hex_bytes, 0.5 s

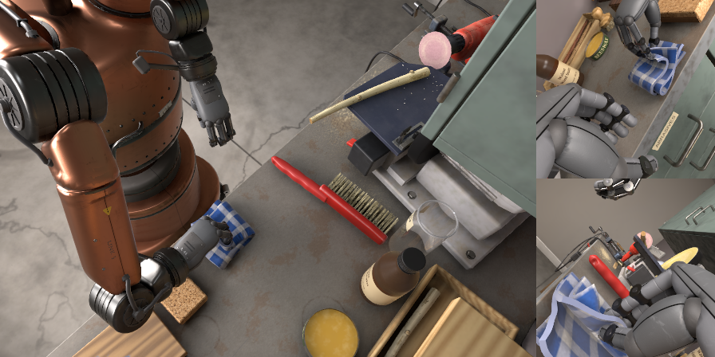R -50 708 267, 38 84 39, 58 -55 61, 1, tips 14 26 104, 19 40 105, 3 38 106, -11 38 102. L -73 637 439, -2 100 2, -52 -3 86, 32, tips 13 -17 104, 18 -62 105, 3 -61 105, -11 -62 102. Camera 1630, 5 88 47, 100 -6 0

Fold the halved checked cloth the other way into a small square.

7FD7AA7E07AE8037F3FEE8008008008008008008008008008008008008067EA8038008008009A6800800800800800800800800800800800800
